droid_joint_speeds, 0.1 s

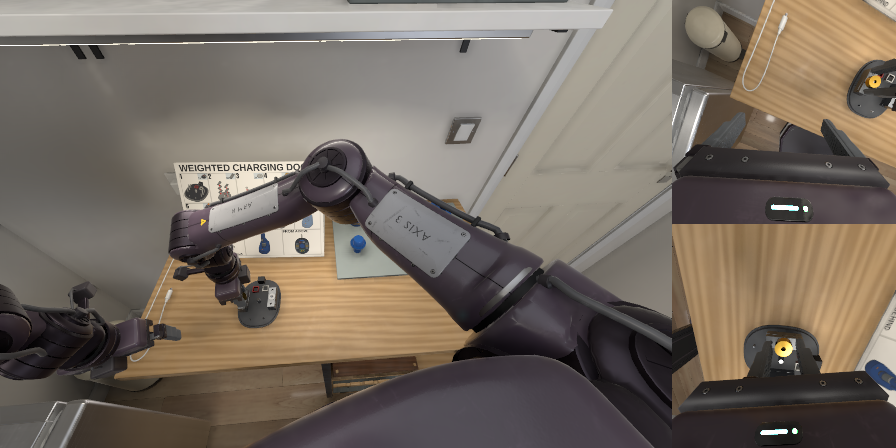R joints 92 -13 -122 61 -61 17 -95, 496 87 53, 0 0 -100, 99 -13 0, 33. L joints 116 67 -130 128 -63 -14 146, 412 270 135, 24 0 -97, 0 -100 0, 110. Torso joints 860. Base. Camera 129 -28 669, 61 -27 -75, -40 -92 0

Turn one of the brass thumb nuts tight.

[-0.40, 0.05, 0.06, -0.21, 0.06, -0.32, -2.23, 0.70, -0.37, -0.12, -0.16, -0.17, 0.42, -0.30, -0.15, 0.00, 0.143, 0.000, 0.000, 0.00]
